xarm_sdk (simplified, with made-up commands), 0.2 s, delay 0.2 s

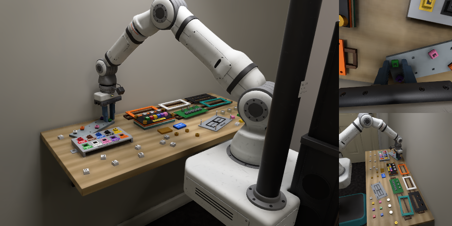R 673 169 28, 1 0 -100, -24 97 0, 26. Camera -328 664 498, 71 -59 -37, -63 -78 3
arm.set_servo_cartesian([672.8, 168.6, 27.8, 179.8, 0.4, -166.0])
arm.set_gripper_position(197)

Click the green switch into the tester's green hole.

arm.set_servo_cartesian([672.8, 168.6, 27.9, 179.8, 0.4, -166.0])
arm.set_gripper_position(0)
